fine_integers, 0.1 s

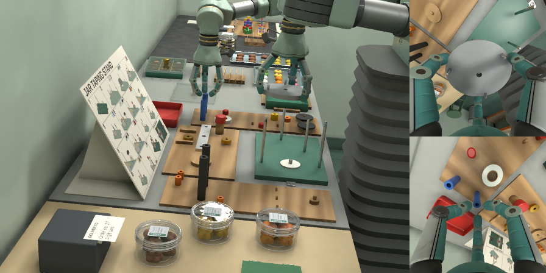R 624 -250 887, 0 1 -100, -17 98 1, 25, tips 0 -21 147, 18 10 147, -18 10 147. L 397 57 1008, 1 0 -100, -29 -96 -1, 112, tips 0 67 147, 54 -30 147, -55 -31 147. Base. Camera 496 1540 1462, 6 -92 -38, -99 -9 6
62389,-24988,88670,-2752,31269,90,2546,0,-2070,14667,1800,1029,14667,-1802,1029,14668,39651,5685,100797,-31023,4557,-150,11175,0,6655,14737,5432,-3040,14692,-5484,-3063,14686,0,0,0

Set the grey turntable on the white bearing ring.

62428,-24999,88624,-2753,31273,75,2570,0,-2064,14670,1798,1031,14628,-1799,1031,14629,36265,5220,95800,-31043,4570,-18,9686,0,4424,14795,2371,-1376,14422,-2430,-1388,14464,0,-2,2
